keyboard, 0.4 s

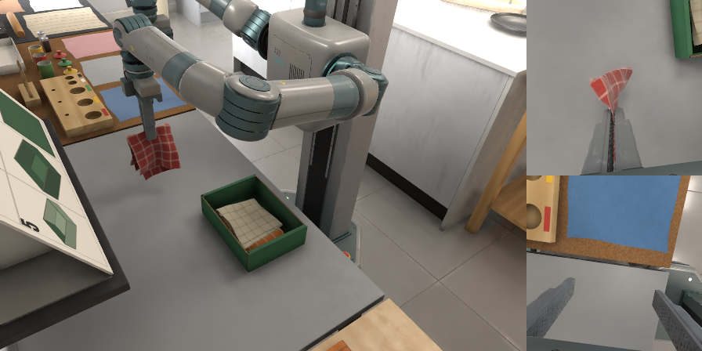R -326 586 1220, 1 100 0, 83 -1 55, 110. L -265 589 869, 0 100 0, 53 0 -85, 4. Base. Camera 1549, 3 64 77, 100 -4 0

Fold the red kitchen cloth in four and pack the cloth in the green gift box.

L> d39 r5 w5 q1 z2
